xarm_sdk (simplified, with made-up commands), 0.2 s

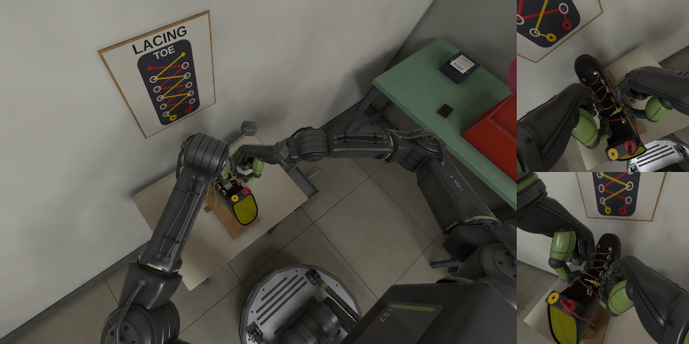R 525 -25 162, -11 66 -74, 99 10 -6, 0, tips 18 43 107, 19 53 108, 6 44 67, -10 41 60, -21 40 54. L 528 17 185, -41 -13 -90, -91 0 41, 5, tips 17 -32 106, 18 -62 108, 6 -43 74, -10 -40 66, -21 -39 60. Base. Camera 314 154 800, 27 -34 -90, -62 -78 11
right.set_servo_cartesian([525.2, -24.9, 162.2, -175.6, -41.8, 92.8])
right.set_gripper_position(0)
right.move_thumb(17.6, 42.8, 107.0)
right.move_index(19.1, 53.0, 108.4)
right.move_middle(6.5, 44.1, 67.4)
right.move_ring(-9.8, 41.2, 60.0)
right.move_little(-21.5, 40.4, 54.2)
left.set_servo_cartesian([528.5, 17.1, 185.1, 155.7, -7.1, -87.0])
left.set_gripper_position(47)
left.move_thumb(17.3, -32.2, 106.2)
left.move_index(17.8, -61.8, 108.0)
left.move_middle(6.4, -43.1, 74.4)
left.move_ring(-9.6, -40.1, 66.1)
left.move_little(-21.0, -39.3, 59.6)
base.move(0.0, 0.0, 0.0)

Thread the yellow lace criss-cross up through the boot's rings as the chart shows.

right.set_servo_cartesian([525.0, -24.7, 162.2, -175.6, -41.7, 92.8])
right.move_thumb(17.6, 46.1, 104.9)
right.move_index(19.7, 50.4, 106.6)
right.move_middle(6.5, 44.1, 66.6)
right.move_ring(-10.6, 42.0, 59.3)
right.move_little(-21.3, 40.4, 54.0)
left.set_servo_cartesian([528.6, 16.5, 184.9, 156.0, -5.7, -86.5])
left.set_gripper_position(49)
left.move_thumb(18.0, -32.4, 106.2)
left.move_index(17.6, -62.0, 108.0)
left.move_middle(6.3, -43.2, 74.6)
left.move_ring(-9.7, -39.6, 65.4)
left.move_little(-21.3, -39.8, 58.9)
base.move(0.1, 0.0, 0.0)
